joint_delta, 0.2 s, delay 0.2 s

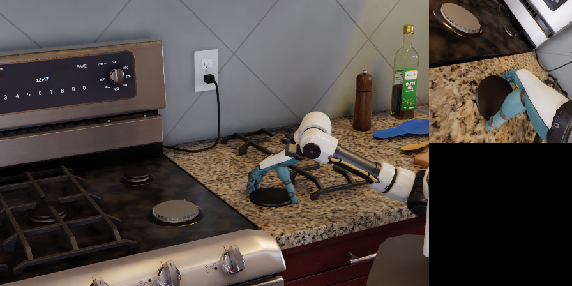R joints 12 43 111 31 -82 23, 480 -420 1045, 2 -2 -100, 98 -18 2, 96, tips 15 -17 121, 21 111 120, 4 112 122, -12 107 122, -28 106 101. Torso joints 446. Camera 8 1244 1768, 34 -89 -32, -94 -35 -1

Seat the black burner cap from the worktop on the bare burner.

R504503503503495503500t500524506i500492502m500493502r500499500l500500500
